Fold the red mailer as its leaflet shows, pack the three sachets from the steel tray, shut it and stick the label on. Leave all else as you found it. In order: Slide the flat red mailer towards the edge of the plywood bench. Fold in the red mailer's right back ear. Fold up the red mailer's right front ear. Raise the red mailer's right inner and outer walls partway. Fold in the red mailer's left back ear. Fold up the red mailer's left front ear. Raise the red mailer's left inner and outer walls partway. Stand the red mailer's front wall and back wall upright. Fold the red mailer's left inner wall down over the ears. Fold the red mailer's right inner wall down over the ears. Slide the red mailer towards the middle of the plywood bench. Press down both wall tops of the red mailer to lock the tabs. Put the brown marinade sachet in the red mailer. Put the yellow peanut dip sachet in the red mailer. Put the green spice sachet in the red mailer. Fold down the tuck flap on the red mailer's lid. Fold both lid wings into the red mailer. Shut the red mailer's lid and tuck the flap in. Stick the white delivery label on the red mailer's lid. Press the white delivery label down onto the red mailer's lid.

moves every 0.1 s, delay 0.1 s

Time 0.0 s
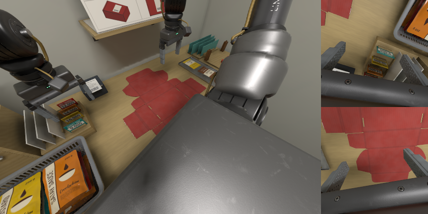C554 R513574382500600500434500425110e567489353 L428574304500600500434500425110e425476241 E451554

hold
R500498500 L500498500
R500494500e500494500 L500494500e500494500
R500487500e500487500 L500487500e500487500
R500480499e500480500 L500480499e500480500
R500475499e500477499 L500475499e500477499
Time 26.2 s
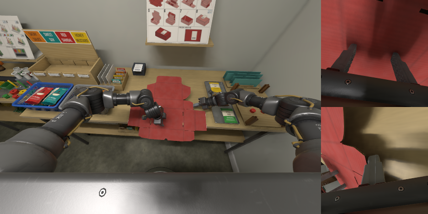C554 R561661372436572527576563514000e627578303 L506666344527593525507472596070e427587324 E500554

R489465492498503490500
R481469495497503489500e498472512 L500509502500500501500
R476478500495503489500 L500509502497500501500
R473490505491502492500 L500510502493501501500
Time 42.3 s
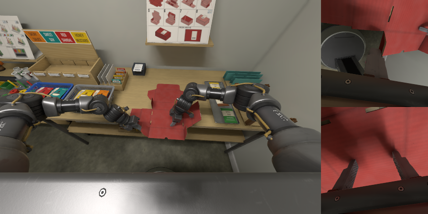C554 R520668344475597502492500400070e592581323 L473658323553585496585447494000e382577312 E500554

L534494499e532497522
L534503498500500501500
L533510499
L529519499
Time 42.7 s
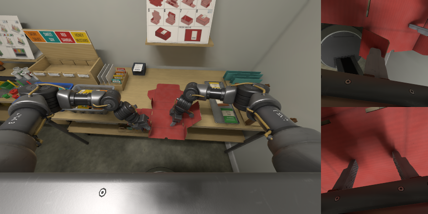C554 R520668344476597502492500400070e592581323 L487656323550587497586450494000e395577319 E500554

L523524499
L515524500
L509519500
L504512501
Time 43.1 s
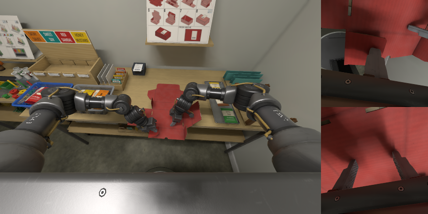C554 R520668344475597502492500400070e592581323 L495665322550587496586450494000e402584320 E500554

hold
hold
hold
L496490502
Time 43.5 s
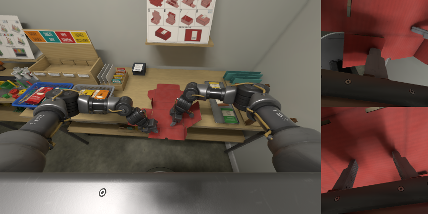C554 R521668344476597502492500400070e592581323 L495666322550587496587450494000e403585320 E500554

L488477503
L475462504
L464456504500499499500
L455468507501489496500
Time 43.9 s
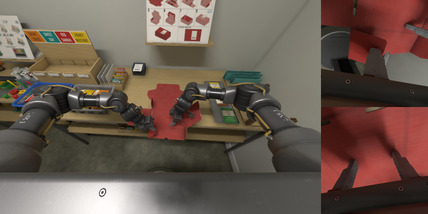C554 R520668344475597502492500400070e591581323 L487653323550586497586450494000e393576318 E500554

L451489509502478492500e439497459
L456513509503468489500
L464528510504463488500
L468538509505462488500
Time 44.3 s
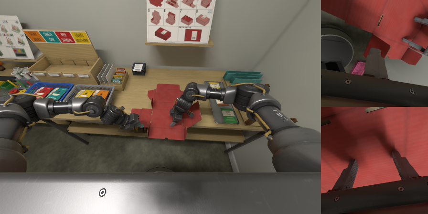C554 R521668344476597502492500400070e592581323 L470655326558579521575439523000e371581300 E500554

L468541510505464489500
L471546510504468490500
L477549511504474492500e503539465
L487549513503483495500e512533483
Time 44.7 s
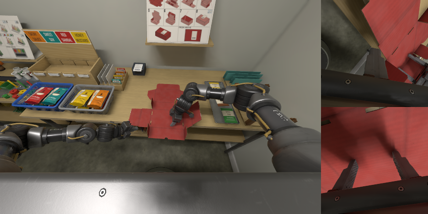C554 R521668344476597502492500400070e592581323 L459672330552570549551428548000e366597281 E500554

L496543515502492498500
L501528521
L502509525
L497485519
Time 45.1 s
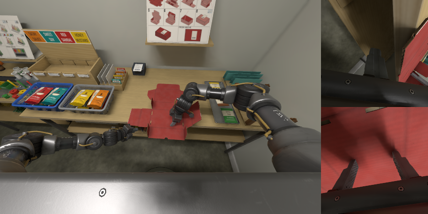C554 R520668344475597502492500400070e592581323 L458684337550568554546426550000e371603282 E500554

L493466509
L493455502
L499450502
L506451501
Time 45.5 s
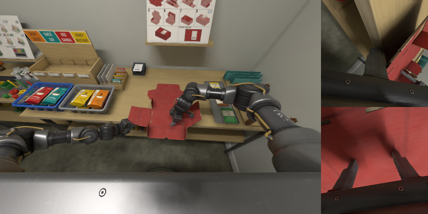C554 R521668344476597502492500400070e592581323 L456668339550568554546427550000e365595282 E500554

L514453500e495478513
R501508499500499500500 L522457500499502500500
L529462500498505501500
L537468502496513504500
